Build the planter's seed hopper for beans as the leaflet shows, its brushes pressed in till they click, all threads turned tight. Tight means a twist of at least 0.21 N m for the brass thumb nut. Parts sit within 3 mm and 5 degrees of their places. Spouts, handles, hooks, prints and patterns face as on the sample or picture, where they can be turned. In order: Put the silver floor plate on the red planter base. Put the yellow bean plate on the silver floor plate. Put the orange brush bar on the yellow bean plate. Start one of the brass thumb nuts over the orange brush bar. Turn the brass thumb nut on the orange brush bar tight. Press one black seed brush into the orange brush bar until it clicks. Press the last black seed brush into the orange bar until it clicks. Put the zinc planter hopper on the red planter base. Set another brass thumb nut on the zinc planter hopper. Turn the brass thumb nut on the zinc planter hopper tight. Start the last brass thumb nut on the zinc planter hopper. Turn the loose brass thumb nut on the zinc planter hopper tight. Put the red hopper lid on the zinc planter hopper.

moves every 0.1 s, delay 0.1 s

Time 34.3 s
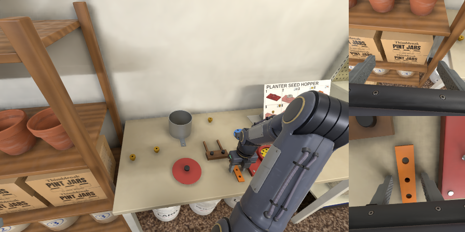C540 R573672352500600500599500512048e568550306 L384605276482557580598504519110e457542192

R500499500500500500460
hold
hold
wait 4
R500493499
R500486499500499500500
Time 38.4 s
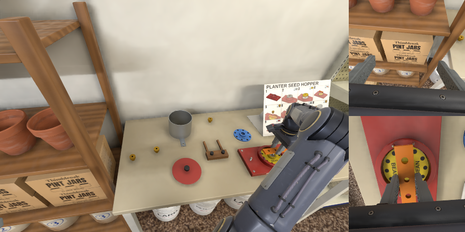C540 R621654368500600500485500599027e584562308 L384605276482557580598504519110e457542192

R499498499
hold
R499498499
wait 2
R499501498
R499503497
R499504498
R499505499
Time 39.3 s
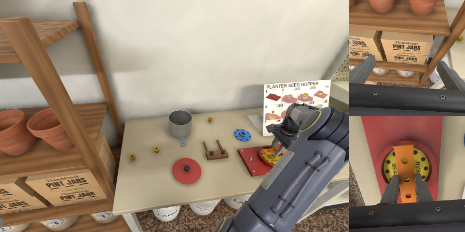C540 R620655368500600500485500599027e584562308 L384605276482557580598504519110e457542192

R499509499
R500512499
R500512499
R499509499
R499504499
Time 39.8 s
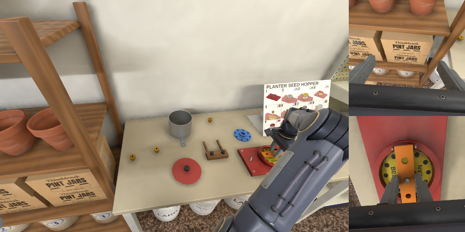C540 R620660368500600500485500599027e585564309 L384605276482557580598504519110e457542192

hold
hold
R499500499500500500517
hold
hold
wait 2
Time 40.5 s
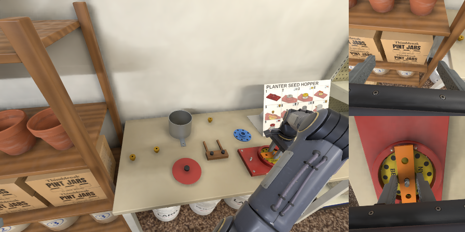C540 R620662368500600500485500599040e585564310 L384605276482557580598504519110e457542192

hold
R500495499
R500490499
R498480500
R494469500500498500500
